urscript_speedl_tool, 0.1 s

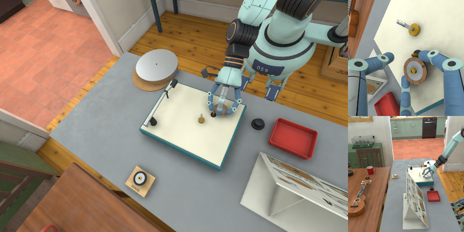R 90 530 297, -28 68 -67, 26 73 63, 51, tips 0 -32 147, 31 16 147, -30 17 147. Base. Camera 625, -13 87 47, 99 15 0

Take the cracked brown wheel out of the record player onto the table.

speedl(in_tool([0.000, 0.000, 0.000, 0.00, 0.00, 0.00]), a=5)
rq_move(164)
set_thumb([0.000, 0.000, 0.000])
set_index([-0.010, -0.002, -0.010])
set_middle([0.000, 0.000, 0.000])
set_base([0.000, 0.000, 0.00])
